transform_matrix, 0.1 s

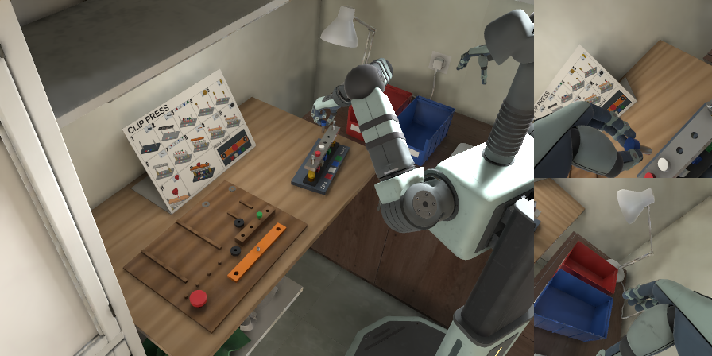R 428 -350 317, 0 0 -100, 100 0 0, 81, tips 13 -10 103, 18 89 104, 3 90 105, -11 90 102. L 577 87 197, 1 -1 -100, -81 -58 0, 11, tips 13 -27 104, 19 -51 105, 6 -51 105, -8 -36 47. Base. Camera -394 822 1091, 64 -35 -69, -48 -88 0
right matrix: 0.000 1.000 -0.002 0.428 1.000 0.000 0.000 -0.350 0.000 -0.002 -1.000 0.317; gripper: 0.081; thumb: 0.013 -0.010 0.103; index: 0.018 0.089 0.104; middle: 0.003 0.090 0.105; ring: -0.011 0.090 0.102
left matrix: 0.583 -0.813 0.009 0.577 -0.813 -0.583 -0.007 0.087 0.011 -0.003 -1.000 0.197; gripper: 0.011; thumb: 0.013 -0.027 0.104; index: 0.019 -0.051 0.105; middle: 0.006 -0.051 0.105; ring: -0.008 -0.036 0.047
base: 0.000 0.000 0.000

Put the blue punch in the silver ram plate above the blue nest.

right matrix: 0.000 1.000 -0.003 0.428 1.000 0.000 -0.001 -0.350 -0.001 -0.003 -1.000 0.317
left matrix: 0.576 -0.817 0.009 0.585 -0.817 -0.576 -0.006 0.069 0.010 -0.003 -1.000 0.180; gripper: 0.000; thumb: 0.013 -0.037 0.101; index: 0.019 -0.047 0.104; middle: 0.005 -0.045 0.103; ring: -0.008 -0.037 0.047
